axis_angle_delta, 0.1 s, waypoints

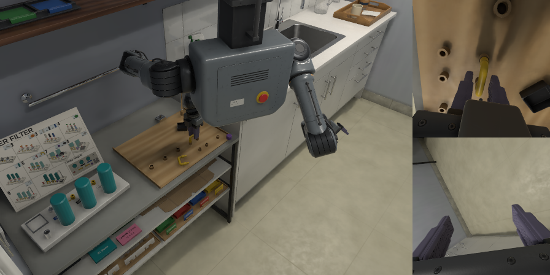R 18 -593 66, -4 -71 -70, -2 70 -71, 94. L 319 69 55, 0 0 -100, 90 43 0, 27. Base. Camera -892 445 1118, 71 -26 -65, -35 -94 0

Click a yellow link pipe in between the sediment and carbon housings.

right position: 0.0 0.0 -0.1
left position: 0.0 0.0 0.1; rotation: -0.73 0.04 -0.69 0.2; gripper: 0.0
base: 0.0 0.0 0.0
